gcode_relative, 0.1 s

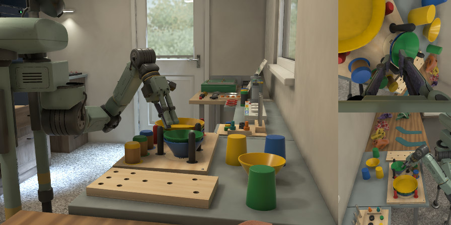R 553 24 119, 33 -46 -82, 47 -67 57, 20. Base. Camera 501 -1107 351, 5 98 -18, 100 -5 -1

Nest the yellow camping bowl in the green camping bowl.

G91 G1 X14.1 Y-5.8 Z3.5 A0.0 B0.0 C0.7 S20.3
